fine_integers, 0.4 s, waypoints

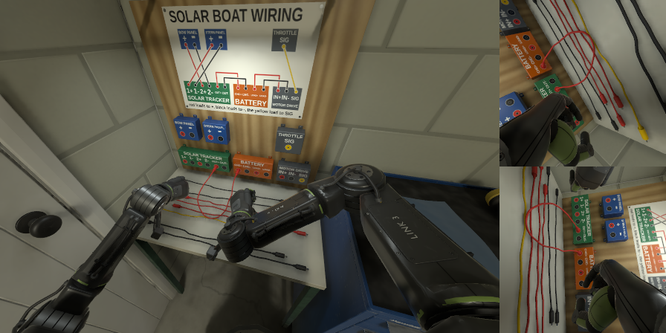R 472 -22 120, 51 -54 -67, 84 47 26, 10, tips 18 29 106, 18 65 108, 6 44 74, -10 40 66, -21 39 60. L 556 285 119, 63 64 -45, -51 77 38, 10, tips 18 -29 107, 17 -65 108, 6 -43 74, -10 -40 66, -22 -39 60. Base. Head -2 39. Camera 108 -1 590, 77 -3 -63, -3 -100 0
47180,-2211,12038,12806,19367,-2328,1014,1781,2902,10613,1782,6458,10763,647,4374,7391,-959,3989,6606,-2111,3882,5954,55625,28495,11926,-3780,20877,7558,1050,1779,-2888,10652,1744,-6542,10758,646,-4334,7411,-1008,-4023,6592,-2152,-3891,5952,0,0,0,-336,6816

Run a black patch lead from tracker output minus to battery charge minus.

50982,-8619,8421,16404,17424,-6068,1045,1823,2880,10617,1782,6452,10757,646,4380,7406,-963,3988,6597,-2092,3872,5956,61576,33092,8390,-9544,20096,7400,1075,1781,-2880,10653,1743,-6548,10751,644,-4341,7429,-1009,-4024,6648,-2128,-3894,5959,5,1,0,-325,6807
